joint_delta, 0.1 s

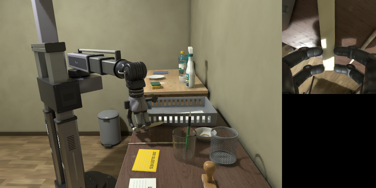R joints 95 123 123 0 -90 10, -14 -723 30, 0 0 -100, -26 -97 0, 17, tips 18 -17 129, 18 16 129, -18 16 129, -18 -17 129. Torso joints 746. Camera -482 -1352 402, 59 76 -27, 78 -63 -6

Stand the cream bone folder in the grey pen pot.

R500500500500500500485t500510495i500482490m500481490r500519490 T518
